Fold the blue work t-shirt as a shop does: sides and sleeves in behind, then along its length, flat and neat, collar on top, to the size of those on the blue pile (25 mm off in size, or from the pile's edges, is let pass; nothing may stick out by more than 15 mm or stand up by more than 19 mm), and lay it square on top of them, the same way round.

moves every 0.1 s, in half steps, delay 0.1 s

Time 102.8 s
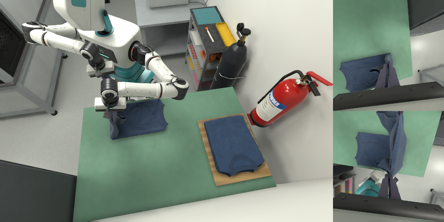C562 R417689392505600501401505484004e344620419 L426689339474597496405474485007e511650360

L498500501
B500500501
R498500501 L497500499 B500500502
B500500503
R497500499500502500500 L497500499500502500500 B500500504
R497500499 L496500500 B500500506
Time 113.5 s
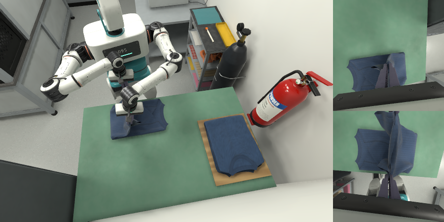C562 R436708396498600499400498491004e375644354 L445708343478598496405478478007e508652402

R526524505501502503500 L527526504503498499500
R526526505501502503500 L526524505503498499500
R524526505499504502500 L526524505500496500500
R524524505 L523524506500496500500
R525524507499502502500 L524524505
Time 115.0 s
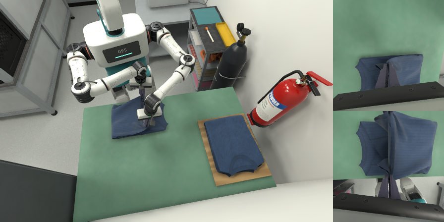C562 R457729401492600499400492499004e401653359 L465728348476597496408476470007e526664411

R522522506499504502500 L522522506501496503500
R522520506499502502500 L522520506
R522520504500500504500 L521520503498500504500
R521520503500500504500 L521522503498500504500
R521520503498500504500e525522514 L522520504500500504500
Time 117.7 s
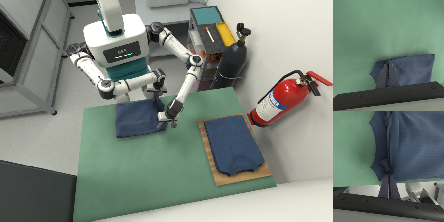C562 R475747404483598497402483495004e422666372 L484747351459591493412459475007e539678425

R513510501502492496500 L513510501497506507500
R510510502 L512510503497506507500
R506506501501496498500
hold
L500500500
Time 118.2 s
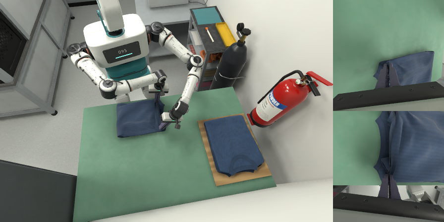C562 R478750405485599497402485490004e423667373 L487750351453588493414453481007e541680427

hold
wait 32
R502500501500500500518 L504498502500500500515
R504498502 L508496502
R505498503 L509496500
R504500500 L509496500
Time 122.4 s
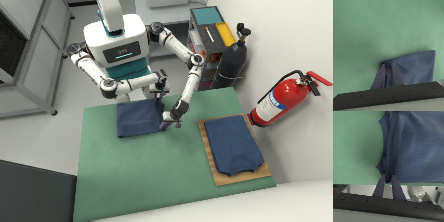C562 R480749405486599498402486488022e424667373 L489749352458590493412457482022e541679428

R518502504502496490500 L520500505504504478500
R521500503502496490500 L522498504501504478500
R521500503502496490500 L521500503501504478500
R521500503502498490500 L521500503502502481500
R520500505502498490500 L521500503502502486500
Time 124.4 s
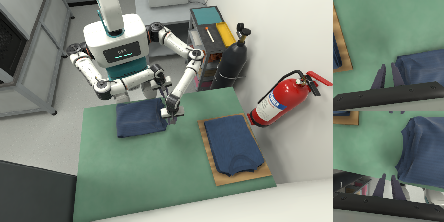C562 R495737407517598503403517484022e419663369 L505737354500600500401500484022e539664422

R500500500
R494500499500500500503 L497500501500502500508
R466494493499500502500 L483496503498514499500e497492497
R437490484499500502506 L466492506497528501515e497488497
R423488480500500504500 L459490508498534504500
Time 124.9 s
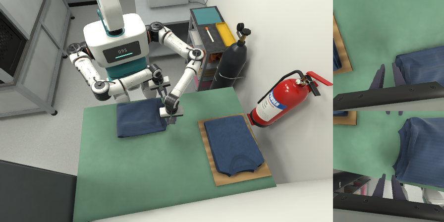C562 R491736406516599502403517484026e417662367 L503736355500600499400500491036e539663421

R423490480500500504503 L459492508498534504508
R430490479500500504500 L464492507499534502500
R430492479500500504503 L463494509499534502508
R430494479499500506500 L463496509498534504500
R433496478499500506503 L465498508498534504507
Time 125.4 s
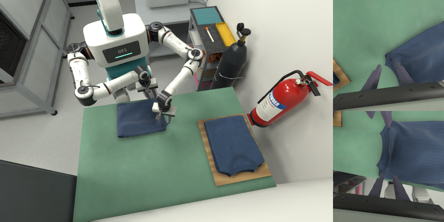C562 R471734400514599502402514484034e401660358 L492734357497600499403498524053e537662420

R438498478499500506500 L467498509498534504500
R440498477500500504503 L469500510498534504508
R442498478500500504500 L471500511499534502500
R444500479500500504500 L471500511499534502500
R445502475502500505500 L470502513498536504500
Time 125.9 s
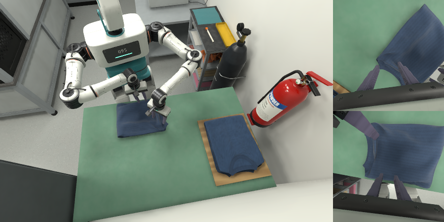C562 R454733394510599502402510484040e385658354 L483734360494600499416496554068e536663419

R446502473506500507500 L471506515497536503500
R448504470506500507500 L471508515497536503500
R447508467506498507500 L471512515497536503500
R448510465507498508500 L471516515496536505500
R452510465506500505500 L473518516496536505500
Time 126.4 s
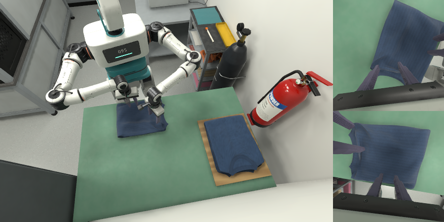C562 R439734386504600507401505484040e369659352 L475736364491600498439496579068e535664418

R457512469506500505500 L476518513497536503500
R463514474506500507500 L481520513497536503500
R472514479506500507500 L485520509497536503500
R480516486506500507500 L491520505497534503500
R486518496 L498520504497520503500
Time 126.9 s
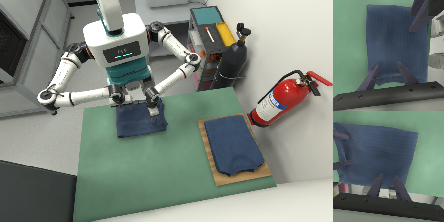C562 R429738379499599513401501484040e358661353 L470741367487599498470498595068e535668418

R492522503 L505524503
R495526511500500500500 L510526502500500500500
R494528517 L513526501
R493524519 L514522502
R495520520 L514516502
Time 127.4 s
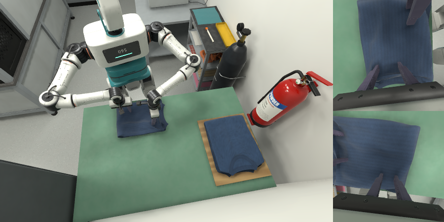C562 R427744381498599514401500484040e357664354 L472748368486599498476499597068e536671419

R496514518502500501500e503500499 L514508502
R497510516 L514506502
R499508517503500499500 L516504503
R498508519504500500500 L516502503
R497506516504500500500 L517502501
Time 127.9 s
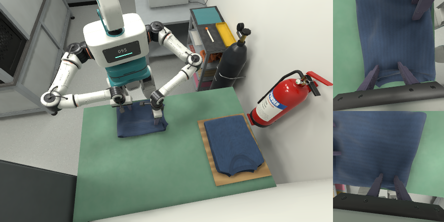C562 R426748386498599516401500484040e357666354 L476750368486599498476499597068e538672422

R496504518504500502500 L519502502
R496504518504500502500 L521502503
R498504519504500500500 L518502504
R496504518504500500500 L518502504
R495504520504500502500 L521502503
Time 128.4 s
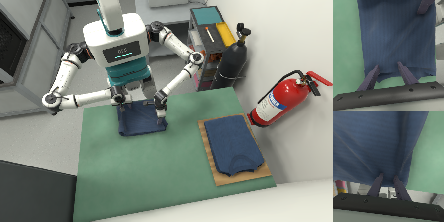C562 R425749391497598519401500484040e358668354 L481751369486599498476499597068e540672425

R496504522504500502500 L522500504
R495504524506500501500 L524500505
R495504526506500501500 L525502503
R496504529506500501500 L525502503
R497504530506500501500 L527502504
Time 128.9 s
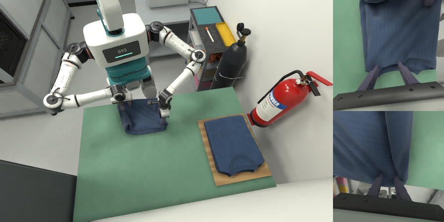C562 R424750397496597523401500484040e358669354 L487751370486599498476499597068e543672428

R496504529506500501500 L526500505
R495504526506500501500 L524500505
R496504522506500501500 L521500503
R497502516505500503500 L519502502
R498502510505500503500 L516500503500498500500
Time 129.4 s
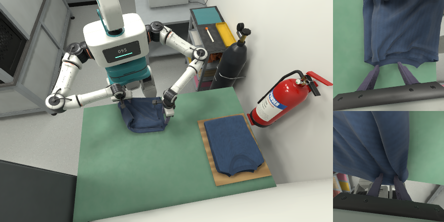C562 R423751404496596529401500484040e359672354 L494751371486599498476499597068e546672432

R499498506502500501500 L513494500502488496500
R499490502498500499500 L509488495503478493500
R500482500496500498500 L508480493504472491500
R501474498496500498500 L509472491502470490500e492476483
R502466496496500500500 L508464486502472490500
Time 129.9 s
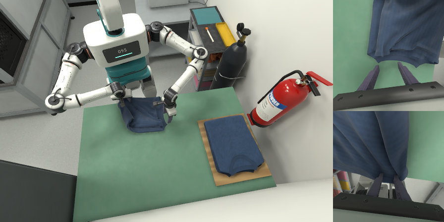C562 R423748405496596528401500484040e359671354 L497748370492600498459498591068e546670432

R501460494496500500500 L508458484504472491500
R502456492496500500500 L507454481503472493500
R502456492496500498500 L506456483503474493500
R500474496 L502472490503484495500
R499492497
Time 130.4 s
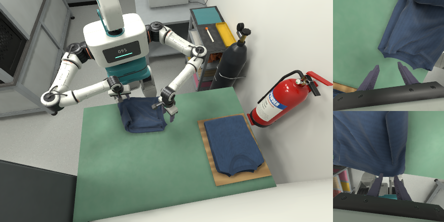C562 R423737403497597524401500484040e359665353 L499737366500600500438500578068e543663427

hold
hold
hold
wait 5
B500500498
B500500490
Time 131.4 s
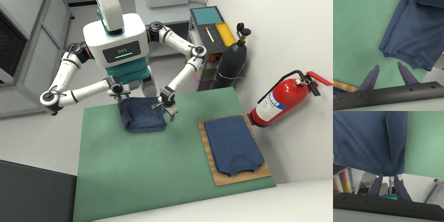C562 R423737403496597524401500484040e358664353 L499737366500600500437500578068e543663426

B500500477
L499500497 B500500464
L497500497 B500500452
B500500442
B500500434
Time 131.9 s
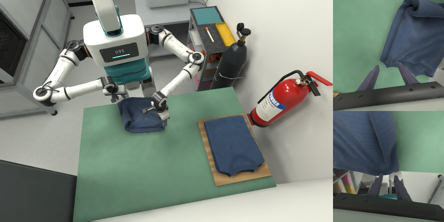C562 R415737403499597525400500497040e347664360 L486737356500600500447500585068e538663414

B500500429
B500500426
B500500426
B500500428
B500500433
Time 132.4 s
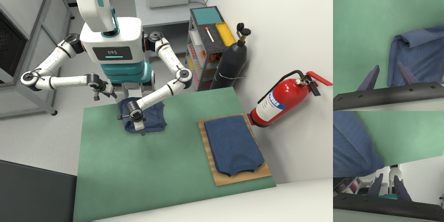C562 R399737407506597524403500524040e322664384 L454737343500600500472500596068e520663385

B500500441
B500500451
B500500462
B500500474
B500500487
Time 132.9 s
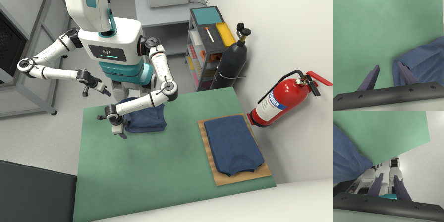C562 R389737413511597522409501542040e308664407 L430737339500600500491500600068e502663366

L502500500
hold
hold
L500500502
hold
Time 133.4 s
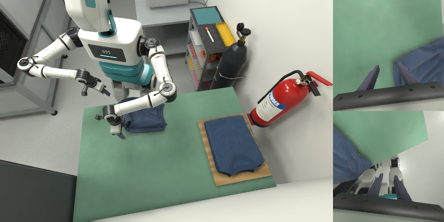C562 R388737413511597522410500543040e307664409 L429737339500600500493500600068e500663364

hold
L506498533500492500494
L511498565500486500487
L513496573500484500500
L512498567500482500481
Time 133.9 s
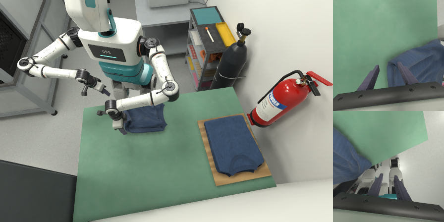C562 R388737413511597522410500543040e307664409 L430736346500600500487500599068e503663365

L508500559502482500500
L507500554502484500493
L506498544502484500500
L503500538500484500500
L501508530500486500500
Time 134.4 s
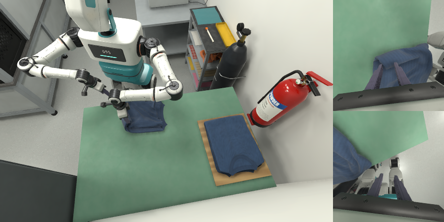C562 R388737413511597522410500543040e307664409 L433736363500600500470500595042e507663367

L501518526502490500500
L500526520502494500500
L499528514500496500500
L499528506500496500500
L500528502
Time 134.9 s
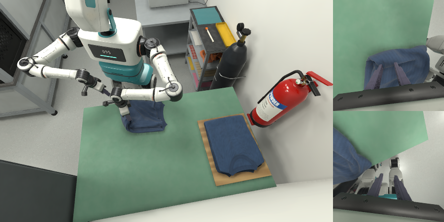C562 R388737413511597522410500543040e307664409 L432741369500600500463500593042e507666367

L500526500
L500522498500502500500
L497516496500508500500
L492510491500512500500
L487506484500514500500
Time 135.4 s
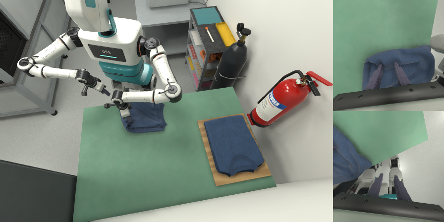C562 R388737413511597522410500543040e307664409 L432747368500600500466500594042e507669367

L484506478500514500500e484492493
L481506475500516500500e478494492
L477504474500516500500
L479504473500514502500
L479504475500514502500
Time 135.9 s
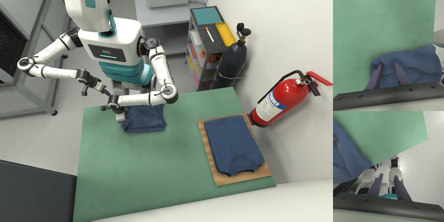C562 R388737413511597522410500543040e307664409 L427749362500600500479500598042e502669365

L481506475498514500500
L479506475498516500500
L479508473500516500500
L479506471500514500500
L481506473498514500500
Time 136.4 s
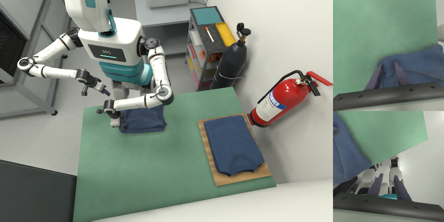C562 R388737413511597522410500543040e307664409 L422750355500600501493499600042e496669364

L484506476498514500500
L487506482500514500500
L490502488500514500500
hold
L500500498
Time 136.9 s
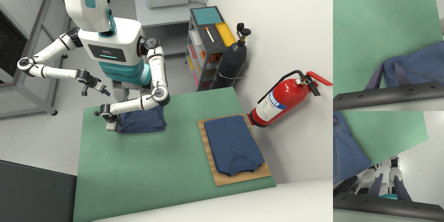C562 R388737413511597522410500543040e307664409 L418751350500600501506499600042e491670363

hold
hold
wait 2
L500478498500502500500
L500454498
L500452500500502500500
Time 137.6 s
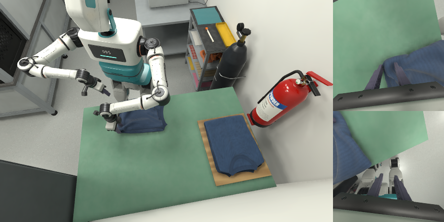C562 R388737413511597522410500543040e307664409 L418750350500600500507500600042e491669363

L500462500500506500503
L500474500502516498500
L498484498502526498504
L496488499501532496500
L496490501501534496503
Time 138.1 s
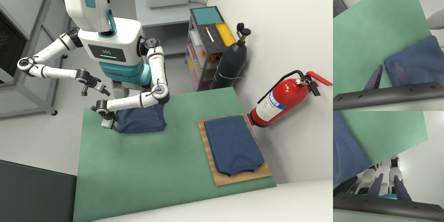C562 R388737413511597522410500543040e307664409 L418740349501600501522499598046e491664362

L494492501503534495500
L494492499503532495500
L494494499501532496500
L494496501501532496504
L494496501501532496500
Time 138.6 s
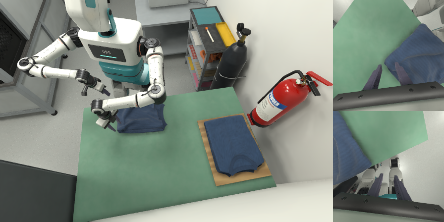C562 R388737413511597522410500543040e307664409 L416738350506600502548496587048e486663361

L494498501503534495500
L496500501506534497500
L496500501508534497504
L496500501508536497500
L496502501508536497500
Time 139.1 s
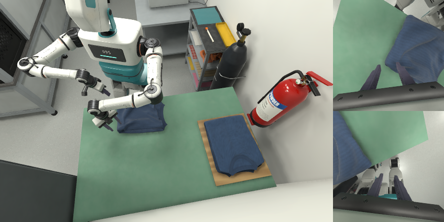C562 R388737413511597522410500543040e307664409 L415737350510599504575490565056e482662361

L496502503508536499500
L494502503508536499504
L496504501508534497500
L496504501508534497500
L496504503508536497500
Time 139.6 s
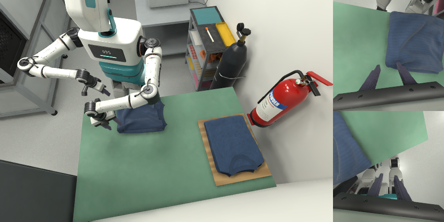C562 R388737413511597522410500543040e307664409 L414738350515599507592484535060e478663361

L496506503508534497500
L498504502506520497500
L500502500502506500500
hold
hold
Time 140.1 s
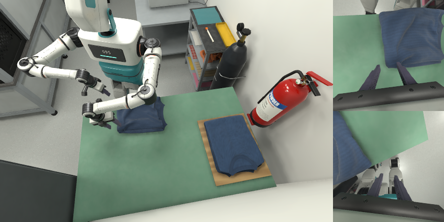C562 R388737413511597522410500543040e307664409 L413739351518598508597481516060e474664361

L502522500498500502500
L504544499499500506500
L504550501499500508500
L502542502499500506500
L502532500499500504500
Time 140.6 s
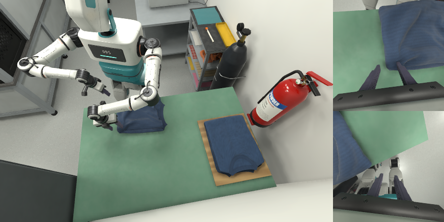C562 R388737413511597522410500543040e307664409 L414747351514599508598485516060e477668361

L500524500
L500520500
L500518500
L500512500
L500508500500500500493
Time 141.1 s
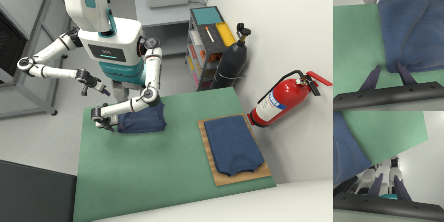C562 R388737413511597522410500543040e307664409 L414753351512599507598487516060e478671362

L502506502500500498500
L506504501500500498487
L508502501502500498500
L509502503501500496483
L507502503501500496500
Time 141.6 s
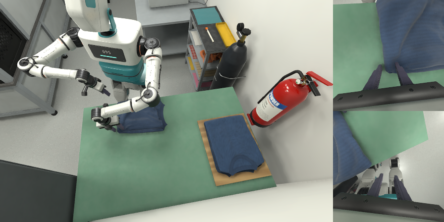C562 R388737413511597522410500543040e307664409 L415754351515599508598484515041e477671362

L506502501501500496493
L506502501501498496500
L506502501501498494494
L509502503501500492500
L507502503501500492493
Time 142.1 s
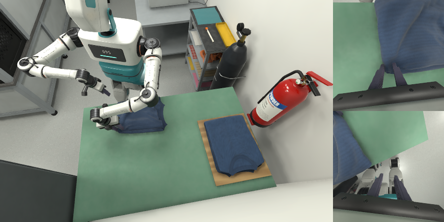C562 R388737413511597522410500543040e307664409 L417754351520598509597479516030e475671362

L508502501502500489500
L508502501502500487492
L511502502503500485500
L511504502503500483491
L511504502501500486491
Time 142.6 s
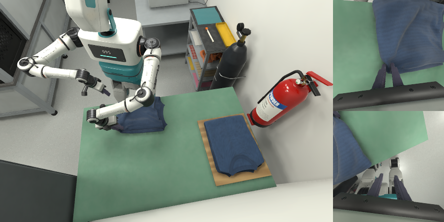C562 R388737413511597522410500543040e307664409 L419753351530595510594468515013e470671362

L508504501501500492494
L506504501501500496494
L506504501500500498495
L506504499500500498495
L504504499500500498495
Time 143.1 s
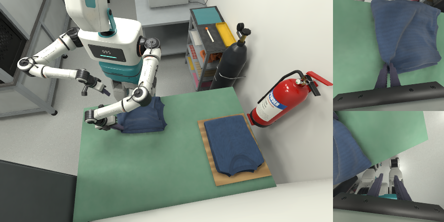C562 R388737413511597522410500543040e307664409 L420753352536593511592463515009e466671363

hold
L504504499500500500500
hold
hold
hold
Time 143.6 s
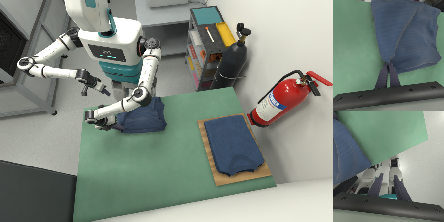C562 R388737413511597522410500543040e307664409 L420753352536593511592463515009e466671363

hold
R509500492494492499503 L504496499
R517502483489484498505 L502490498
R523502480487482496500 L501488496
R521502480485482497508 L501488496
R521502482485480497500 L501492494
